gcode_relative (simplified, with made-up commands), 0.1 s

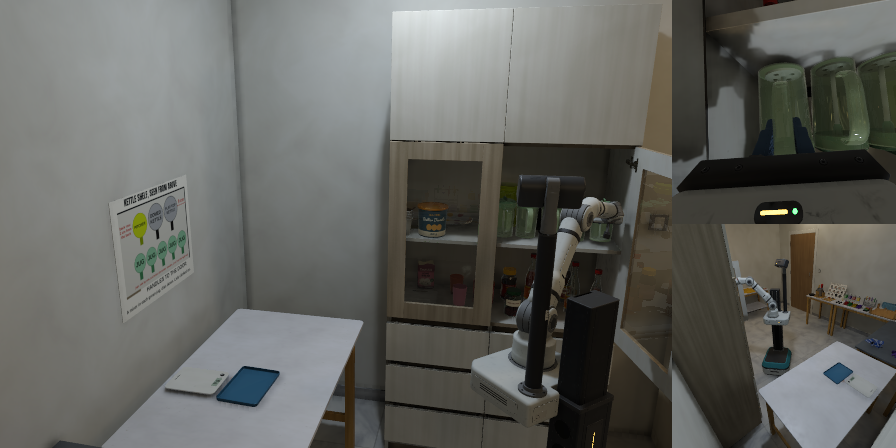R 368 -744 590, 61 -67 -43, 73 68 -1, 24. Base. Camera -1155 1450 1255, 85 -46 -27, -48 -88 -1

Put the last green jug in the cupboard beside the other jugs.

G91 G1 X8.1 Y-7.7 Z-3.6 A0.0 B0.0 C0.0 S0.0
